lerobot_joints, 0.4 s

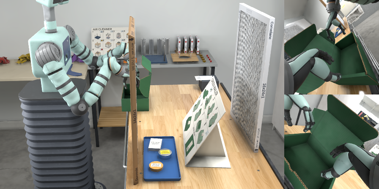R joints 24 11 -26 122 45 -111 68, 435 -53 1083, 11 19 -98, 97 18 14, 55, tips 12 6 104, 17 73 106, 3 73 105. L joints 25 30 -15 112 87 -89 4, 445 115 1080, 13 -19 -97, -47 85 -23, 41, tips 13 -13 105, 18 -66 105, 3 -66 105. Torso joints 402. Base. Camera 481 -1935 1821, 1 92 -39, 100 -1 -2
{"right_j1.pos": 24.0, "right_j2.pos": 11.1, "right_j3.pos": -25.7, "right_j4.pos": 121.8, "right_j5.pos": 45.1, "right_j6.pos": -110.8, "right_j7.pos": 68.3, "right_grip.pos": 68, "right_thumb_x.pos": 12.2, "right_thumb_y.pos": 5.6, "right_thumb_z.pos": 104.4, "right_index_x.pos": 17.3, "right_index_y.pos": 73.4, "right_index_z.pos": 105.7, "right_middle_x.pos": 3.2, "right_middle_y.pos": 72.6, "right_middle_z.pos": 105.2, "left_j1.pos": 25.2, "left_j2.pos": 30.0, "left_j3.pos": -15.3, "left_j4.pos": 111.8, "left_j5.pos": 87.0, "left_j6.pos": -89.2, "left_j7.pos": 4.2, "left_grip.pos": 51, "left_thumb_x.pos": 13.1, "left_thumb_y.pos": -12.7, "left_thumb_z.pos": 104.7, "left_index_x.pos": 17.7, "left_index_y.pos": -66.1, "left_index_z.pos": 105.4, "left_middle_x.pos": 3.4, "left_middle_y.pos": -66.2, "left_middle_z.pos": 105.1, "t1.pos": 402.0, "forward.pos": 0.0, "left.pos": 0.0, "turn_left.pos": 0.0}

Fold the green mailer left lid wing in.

{"right_j1.pos": 38.2, "right_j2.pos": 11.4, "right_j3.pos": -41.2, "right_j4.pos": 101.9, "right_j5.pos": 44.6, "right_j6.pos": -111.6, "right_j7.pos": 83.9, "right_grip.pos": 68, "right_thumb_x.pos": 12.3, "right_thumb_y.pos": 5.3, "right_thumb_z.pos": 104.4, "right_index_x.pos": 17.2, "right_index_y.pos": 73.6, "right_index_z.pos": 105.7, "right_middle_x.pos": 3.2, "right_middle_y.pos": 72.8, "right_middle_z.pos": 105.2, "left_j1.pos": 16.7, "left_j2.pos": 29.4, "left_j3.pos": -6.3, "left_j4.pos": 114.7, "left_j5.pos": 86.8, "left_j6.pos": -81.9, "left_j7.pos": 5.7, "left_grip.pos": 54, "left_thumb_x.pos": 12.8, "left_thumb_y.pos": -10.4, "left_thumb_z.pos": 104.9, "left_index_x.pos": 17.7, "left_index_y.pos": -68.1, "left_index_z.pos": 105.4, "left_middle_x.pos": 3.4, "left_middle_y.pos": -67.9, "left_middle_z.pos": 105.1, "t1.pos": 402.1, "forward.pos": 0.2, "left.pos": 0.1, "turn_left.pos": 0.0}
